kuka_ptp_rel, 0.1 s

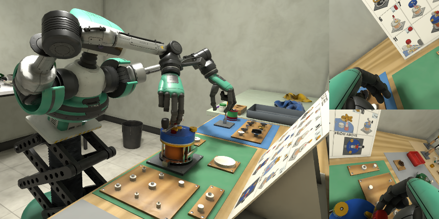R joints 152 14 -113 89 96 -100 118, 590 -58 146, 0 0 -100, 59 -81 0, 17, tips 15 31 124, 24 63 125, 7 64 125, -9 40 59, -21 39 53. L joints 139 58 -101 103 77 -74 53, 637 236 131, 0 0 -100, -100 -9 0, 29, tips 15 -24 124, 24 -69 125, 6 -69 125, -10 -40 66, -22 -40 59. Torso joints 69. Base. Camera 923 -683 356, -49 83 -25, 85 52 5

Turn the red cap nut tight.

R: PTP_REL {A1 0.31, A2 3.12, A3 0.57, A4 4.03, A5 -2.82, A6 4.23, A7 -6.34}
R: GRIP(18.2)
R: SET_thumb({thumb_x -0.1, thumb_y -1.5, thumb_z 0.1})
R: SET_middle({middle_x -0.1, middle_y 1.0, middle_z 0.3})
L: PTP_REL {A1 -0.13, A2 -0.01, A3 -0.07, A4 -0.06, A5 -0.04, A6 0.12, A7 -0.01}
L: GRIP(29.3)
